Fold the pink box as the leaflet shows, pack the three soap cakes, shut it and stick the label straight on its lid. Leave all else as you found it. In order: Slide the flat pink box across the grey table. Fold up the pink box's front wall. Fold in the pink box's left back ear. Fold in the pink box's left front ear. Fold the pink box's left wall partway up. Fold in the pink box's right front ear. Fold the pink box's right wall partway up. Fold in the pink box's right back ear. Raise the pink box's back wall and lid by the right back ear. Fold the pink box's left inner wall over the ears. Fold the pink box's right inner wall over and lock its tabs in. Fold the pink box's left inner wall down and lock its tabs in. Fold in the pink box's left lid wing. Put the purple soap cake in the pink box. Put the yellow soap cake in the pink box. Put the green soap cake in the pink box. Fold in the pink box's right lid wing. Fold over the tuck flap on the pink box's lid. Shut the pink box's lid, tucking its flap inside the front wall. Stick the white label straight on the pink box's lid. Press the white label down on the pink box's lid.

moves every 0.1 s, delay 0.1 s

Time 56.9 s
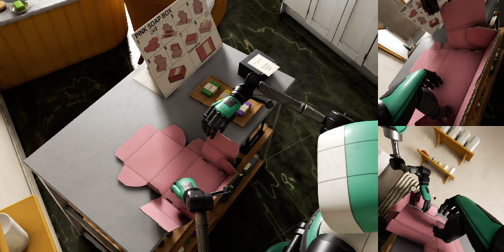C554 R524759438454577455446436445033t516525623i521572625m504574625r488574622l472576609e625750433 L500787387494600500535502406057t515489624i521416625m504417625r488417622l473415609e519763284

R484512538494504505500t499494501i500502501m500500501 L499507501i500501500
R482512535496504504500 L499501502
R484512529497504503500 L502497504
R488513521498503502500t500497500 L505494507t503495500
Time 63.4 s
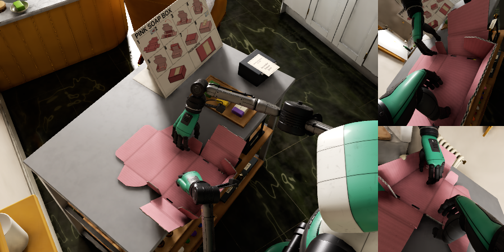C554 R504781441513599499437507423039t515520624i521574626m504574626r488574622l472576609e585729428 L504787393494600501536503407058t513491624i521417625m504418625r488417622l473415609e521764290

Ri500494500m500494500r500495500l500495500
Rt500504500i500494500m500494500r500495500l500495500
Rt500503500i500494500m500494500r500495500l500495500
Rt500504500i500494500m500494500r500495500l500495500
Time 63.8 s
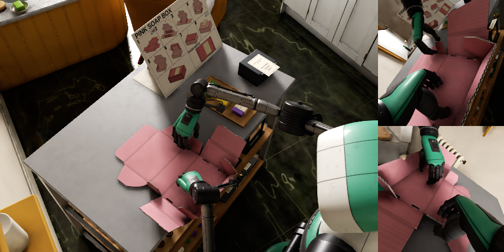C554 R504781441513599499437507423027t515525624i521567626m504567626r488568622l472570609e585729428 L504787393494600501536503407058t513491624i521417625m504418625r488417622l473415609e521764290

Rt500504500i500494499m500494499r500495500l500495500
Rt500504500i500494500m500494500r500495500l500495500
Rt500504500i500494500m500495500r500495500l500495500
Rt500504500i500495500m500495500r500495500l500495500
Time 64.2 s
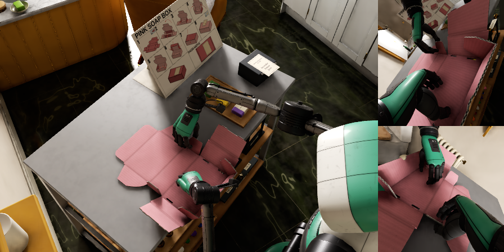C554 R504781441513599499437507423015t515529624i521559625m504559625r488562622l472564609e585729428 L504787393494600501536503407058t513491624i521417625m504418625r488417622l473415609e521764290

Rt500504500i500494500m500494500r500495500l500494500
Rt500505500i500495500m500495500r500495500l500494500
Rt500505500m500496500r500495500l501494500
Rt500501500m500499499r500494500l501495500
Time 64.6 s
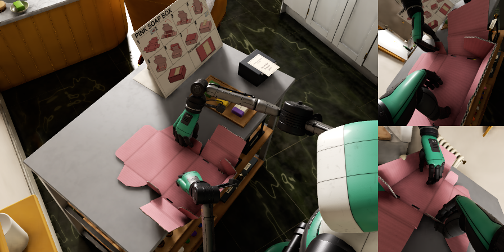C554 R504781441513599499437507423003t515534625i521552626m504553626r488555622l472556609e585729429 L504787393494600501536503407058t513491624i521417625m504418625r488417622l473415609e521764290

R498502501t501514495i499491496m500495497r500493500l500494500
Rt503527487i498484492m501491495
Rt505536481i498479489m501488494
Rt504533482
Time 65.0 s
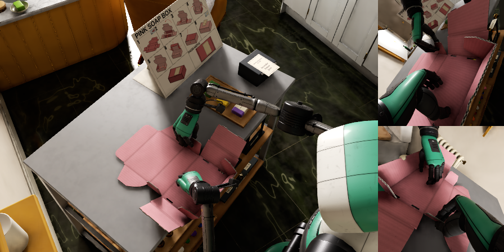C554 R504781440513599499437507423000t515538623i520552625m504552625r487548622l472550610e585729428 L504787393494600501536503407058t513491624i521417625m504418625r488417622l473415609e521764290

Rt504532483i499477489m500487493
hold
hold
R499502503500500499500
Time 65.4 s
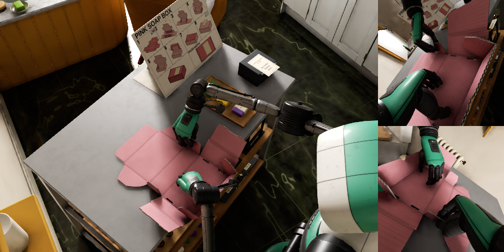C554 R503780440512599499437507422000t515539623i521551626m502552625r488547622l472549609e585729428 L504787393494600501536503407058t513491624i521417625m504418625r488417622l473415609e521764290

hold
hold
hold
R502499500503500503500e516505510
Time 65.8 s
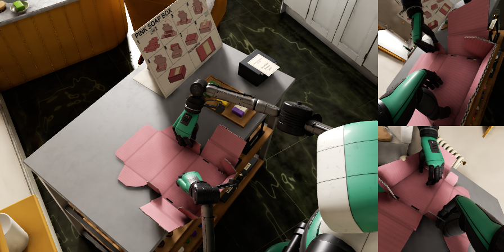C554 R503780440513599498438507422000t515539623i521551626m501552625r488547622l472549609e584729428 L504787393494600501536503407058t513491624i521417625m504418625r488417622l473415609e521764290

R505496496507500507500
R509495493509500510500
R512494489510499512500 Lt502496500
R515495487511499513500 Lt502494500
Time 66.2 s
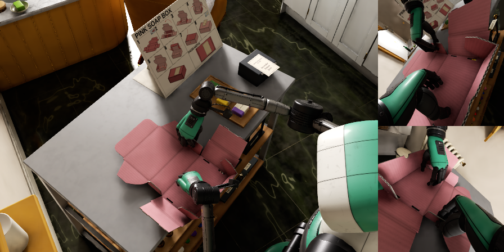C554 R505778438501600509437507423000t515539623i521551626m501551625r488547622l472549609e595733433 L504787393494600501535503407059t513492624i521418625m504418625r488417622l473415609e521764289

R517498486511499514500 Li500501500
R517501485511499514500 Li499500501
R517504485511499513500 Lt503494501i499498501
R517509485511499513500
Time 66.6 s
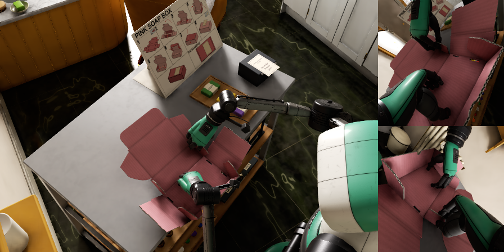C554 R512776433477593529436507424000t515539623i521551626m502550625r488547622l472549609e618740439 L505787393494600501535503406059t512493624i522420625m504418625r488417622l473415609e521764289

R517514485511499512500t504531484i498476488
R516518485510499512500
R514522486509498510500t506532483i498478489m503491496
R510525489506498506500
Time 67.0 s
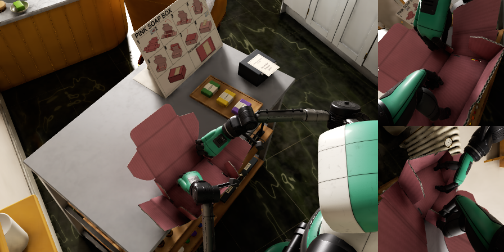C554 R517777428457579543435507424000t513540623i520552626m502550624r487547622l472549609e633742438 L505787393495600500535501406059t513492624i521419625m504418625r488417622l473415609e521764290

R504527492502499501500r501495497
R500527496
R498526499
R498525501
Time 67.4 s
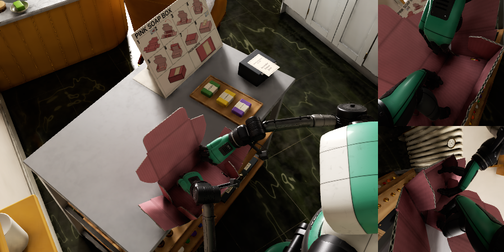C554 R518778425453575546436507424000t513540622i521552626m503549625r487547621l472549609e635743437 L505787393495600499535501406058t512491624i521418625m504418625r488417622l473415609e521764290

hold
hold
hold
R501520504497501495500
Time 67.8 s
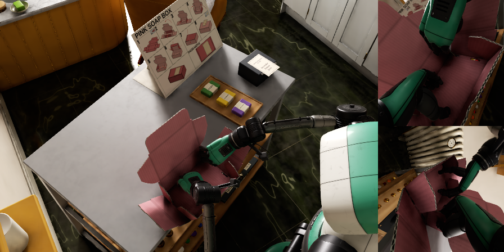C554 R518779425454576546435507424000t513539623i521552626m503549624r488546621l472549609e635743437 L505787393494600499535501406058t512491624i521418625m504418625r488417622l473415609e521764290

R503516504496503494500
R506512504495505493500
R508509503495505494500
R508511500498504497500
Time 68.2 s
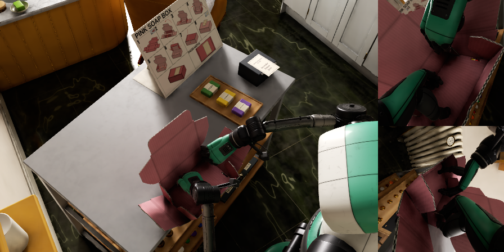C554 R520779425460579546431507428000t513539623i521551626m503550625r487548621l472549609e636743437 L505787393495600499535501406059t513492624i522419625m504418625r488417622l473415609e521764290

R508514497502502500500 Lt502494500i499500500
R505516496501501500500 Lt502493500i499500500
R501517497499501499500e502502499 Lt502492500m500501500
R499517499 Lt503493500
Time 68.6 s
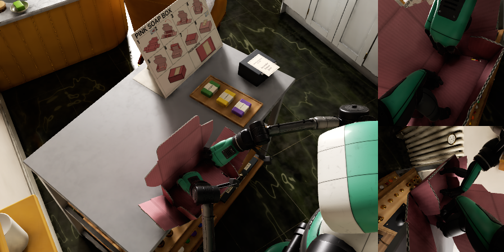C554 R521780423458576549430507429000t512538623i521551626m503550624r487548621l472549609e638744437 L505787393495600500535502406059t512492623i521418625m504418625r488417622l473415609e521764290

R499516500 Lt503494501
L497520498500500500500t503495501m500499500
Li500500501
R499514503 Lt503496501
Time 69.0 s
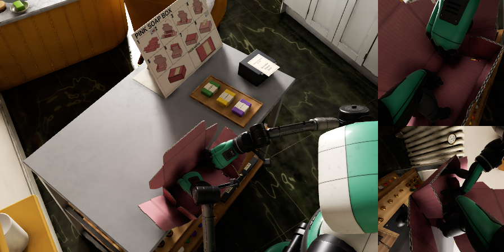C554 R521781423458576549430507429000t513538623i521551626m503549624r487547621l472549609e638744437 L505787393495600500535501406059t512492624i521418625m504418625r488417622l473415609e521764290

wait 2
L497519499
L497516499
R497514504 L496513499
R495514506498500497500 L494510501500499500500
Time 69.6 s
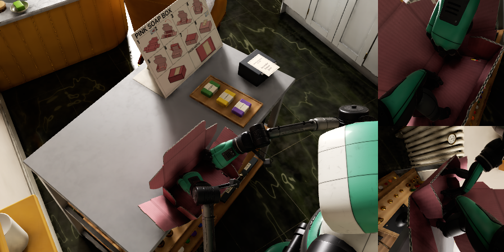C554 R521781423458576549430507429000t513538623i521551626m503549624r487547621l472549609e637744437 L505787393495600500535502406059t513492624i521418626m504417625r488417622l473415609e520764290

R491514510498498497500 L490509504500497500500
R485514515499497497500 L485509508500496500500t501495500
R481514518499497497500 L483509511500496500500t500492500i499501499m500501500
R480514518498497497500 L482509512500496501500t499489500i499502499
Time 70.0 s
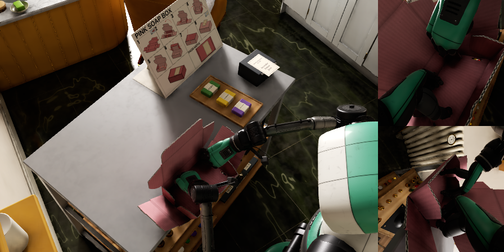C554 R518781424457576548432507427000t514539623i521551626m503549624r488546620l472549609e635744437 L503787394495600500538502407060t517493624i521419626m504417625r488417622l473415609e520764292

R481514517498497498500 L483509511500496501500
R482514517499496498500 L484509510500497501500t498497500i500497500m500499500
R484514516 L485509509500497500500
R485515514499497497500 L486509509500497500500t497500500
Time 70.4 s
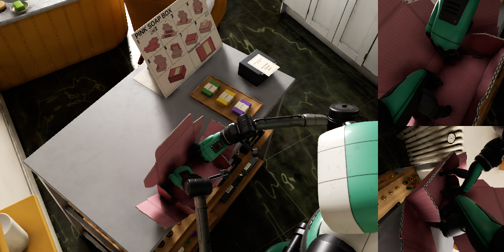C554 R510781430454577545436507423000t514539623i521551626m503549624r488546621l472549609e627743438 L496787399495600499543501410056t517489624i521419625m504418625r488417622l473415609e519762298

R489516511 L489508506
R493517509 L492508504501499501500t496498500r500499499
L494508502
R497517506 L495509501
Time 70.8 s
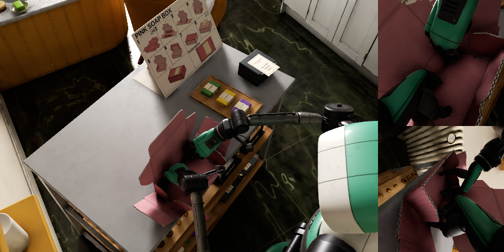C554 R506781433453577544438507422000t514539623i521551626m503549624r487546621l472549609e624743437 L494787401495600499545502411058t516490624i521417625m504417625r488417622l473415609e519762300

hold
Lt497499501r499499500
Lt498499501
hold
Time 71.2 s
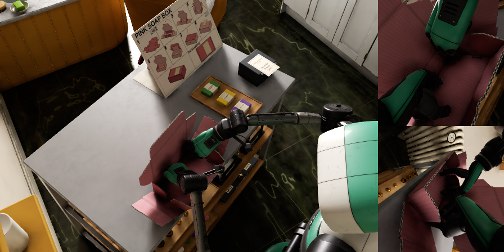C554 R506781433453577544438507422000t514539623i521551626m503549624r487546621l472549609e624743437 L493787401495600499545502411056t514488624i521417625m504417625r487417621l473415609e519762300

R500516505499500497500 L497508500t499503500i500498500m500497500r500496500l500498500
L498506499t499510500i500492500m500492500r500490500l500495499
L500502498t499518499i500487500m500487500r500484500l500491498
L502494496501500500500t500523499i500483500m500484500r500480499l500489496
L504483495502501501500t501526494m500484500r500480499l500488495
